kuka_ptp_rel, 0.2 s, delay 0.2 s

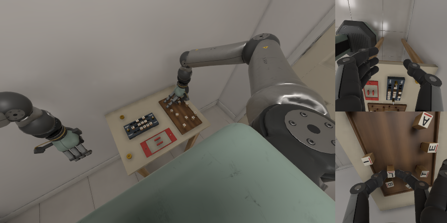R joints 87 55 -113 87 -62 1 41, 527 -384 845, 1 5 -100, 17 99 5, 13, tips 0 -16 145, 23 100 132, 0 14 146, -23 99 132. L joints 102 40 -115 114 -71 2 -19, 471 199 949, 0 0 -100, 100 0 0, 52, tips 0 35 145, 23 -34 147, 0 -34 147, -23 -34 147. Torso joints 790. Base. Head -31 56. Camera 116 -38 1505, 48 -29 -83, -52 -85 0

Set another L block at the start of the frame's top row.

R: PTP_REL {A1 1.68, A2 0.85, A3 0.80, A4 1.46, A5 -2.18, A6 0.28, A7 0.49}
R: GRIP(0.0)
R: SET_index({index_x 0.0, index_y -3.7, index_z 2.6})
R: SET_ring({ring_x 0.0, ring_y -3.4, ring_z 1.9})
L: GRIP(51.5)
